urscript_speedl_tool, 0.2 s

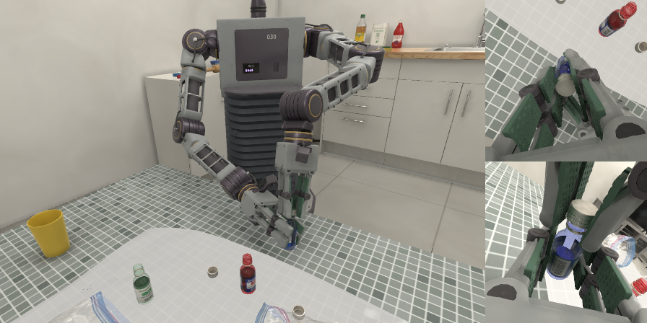R 95 411 511, 54 11 -83, -78 -30 -55, 30. L 100 359 532, -11 93 -35, -95 -20 -22, 20. Camera 488, -1 41 91, 100 3 0

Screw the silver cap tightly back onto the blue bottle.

speedl(in_tool([0.000, 0.000, 0.000, 0.00, 0.00, 0.00]), a=5) # right
rq_move(210) # right
speedl(in_tool([-0.002, 0.004, 0.000, 0.00, -0.01, 1.46]), a=5) # left
rq_move(228) # left
